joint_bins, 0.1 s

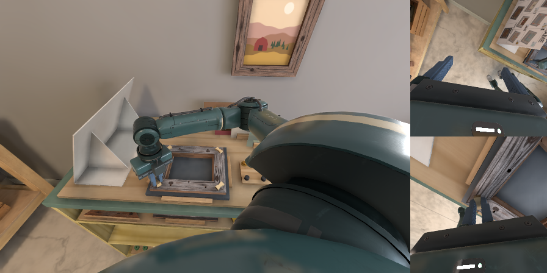R joints 63 44 -76 112 72 -88 68, 409 -149 60, 2 9 -100, -5 -100 -9, 12. L joints 112 35 -79 59 96 -99 -6, 594 254 416, 29 -19 -94, -56 -83 -1, 110. Torso joints 448. Base. Head -45 42. Camera 85 -58 523, 53 -53 -67, -71 -71 0

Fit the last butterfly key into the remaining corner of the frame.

129 128 128 128 129 127 128 0 128 128 128 128 128 128 128 255 128 128 128 128 128 128
